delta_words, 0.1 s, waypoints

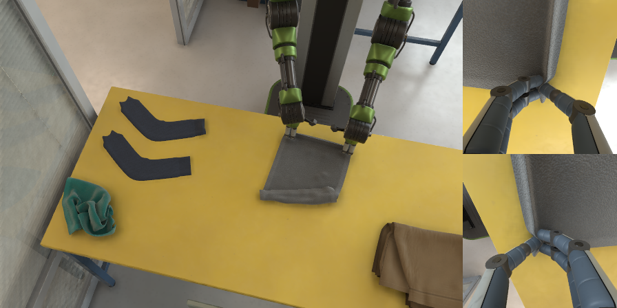R 188 1502 899, -2 100 -4, -33 -4 -94, 0, tips 0 -8 145, 12 5 146, -12 5 146. L 398 1503 825, -1 100 -4, 34 4 94, 0, tips 0 9 145, 12 -4 146, -12 -5 146. Base. Camera 2328, -3 88 47, 100 3 0

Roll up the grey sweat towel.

R left 3 up 31 near 7 tipnear 8 ccw 1 tipleft 3t500532478i500474485m500474484 L left 2 up 29 near 5 tipnear 4 ccw 1 tipleft 1t500469478i500526485m500524486 B501499500
